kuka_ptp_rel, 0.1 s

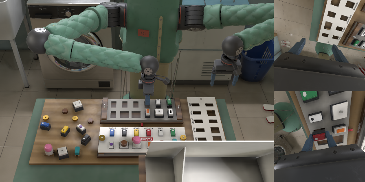R joints 106 32 -99 120 -78 83 -8, 611 -1 70, -1 0 -100, 100 7 -1, 41. L joints 138 65 -123 124 112 -90 58, 592 342 181, 0 0 -100, 7 -100 0, 90. Torso joints 518. Base. Camera 1801 -2 1232, -73 -3 -68, -6 100 2

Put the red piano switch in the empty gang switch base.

R: PTP_REL {A1 -0.04, A2 -0.18, A3 0.06, A4 -0.13, A5 0.13, A6 0.16, A7 -0.58}
R: GRIP(31.8)
